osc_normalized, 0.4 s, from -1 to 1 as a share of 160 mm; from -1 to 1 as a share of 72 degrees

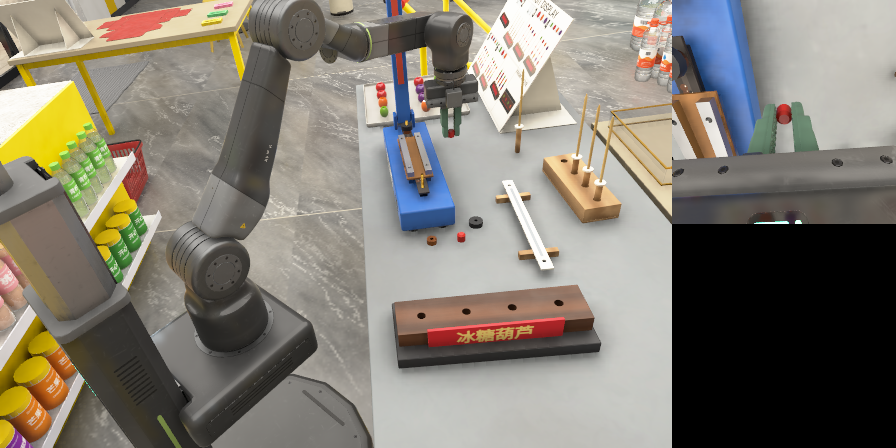R 674 -105 91, 0 1 -100, 72 -69 -1, 15. Base. Camera -206 -726 664, 50 63 -60, 70 -70 -15

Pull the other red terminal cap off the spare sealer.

[0.099, -0.395, -0.304, 0.000, 0.000, 0.000, 1.00, 0.000, 0.000, 0.000]
